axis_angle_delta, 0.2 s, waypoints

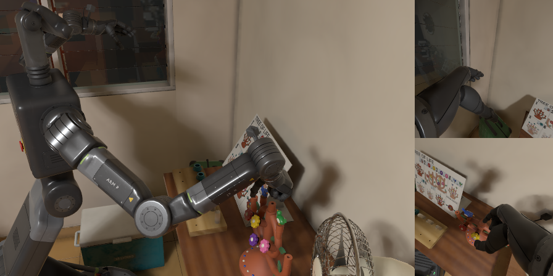R 451 -522 325, -13 42 -90, 97 -12 -20, 32, tips 15 14 124, 15 79 126, 7 43 74, -10 41 65, -22 39 59. L 384 332 576, 65 -39 -66, -70 -64 -31, 96, tips 15 12 123, 21 -106 124, 4 -106 125, -13 -107 122, -28 -104 102. Base. Camera -118 -1155 971, 45 75 -49, 86 -51 1

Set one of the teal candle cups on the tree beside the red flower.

right position: -1.1 5.9 -0.1; rotation: -0.24 -0.41 0.88 9.7; gripper: 3.2; thumb: 0.0 0.0 0.0; index: 0.0 0.1 0.0; middle: 0.0 0.0 0.0; ring: 0.0 -0.1 0.0; little: 0.0 0.0 0.0
left position: -0.1 0.0 0.0
base: 0.0 0.0 0.0
